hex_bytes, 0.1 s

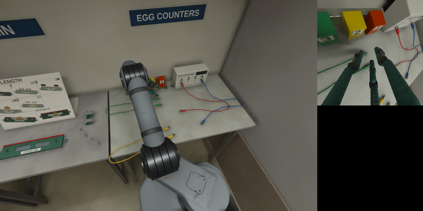R -16 719 710, 46 79 40, 62 -61 50, 42. Base. Camera 809, 0 78 63, 100 0 0

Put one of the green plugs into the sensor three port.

80178C86C7B57B7846AC0800800800
